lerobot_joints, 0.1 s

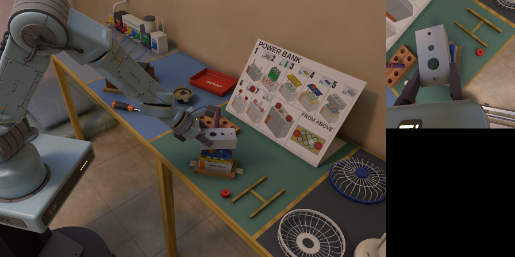R joints 4 32 29 121 -142 26 -55, 594 175 132, 68 18 -71, 26 -97 0, 54. Torso joints 500. Base. Camera 706 -486 725, -18 76 -63, 97 23 0
{"j1.pos": 3.7, "j2.pos": 32.0, "j3.pos": 29.4, "j4.pos": 120.9, "j5.pos": -142.4, "j6.pos": 25.7, "j7.pos": -54.7, "grip.pos": 75, "t1.pos": 500.1, "forward.pos": 0.0, "left.pos": 0.0, "turn_left.pos": 0.0}

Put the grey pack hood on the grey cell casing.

{"j1.pos": 0.9, "j2.pos": 31.5, "j3.pos": 27.4, "j4.pos": 121.1, "j5.pos": -138.4, "j6.pos": 28.0, "j7.pos": -55.3, "grip.pos": 69, "t1.pos": 500.1, "forward.pos": 0.0, "left.pos": -0.1, "turn_left.pos": 0.0}
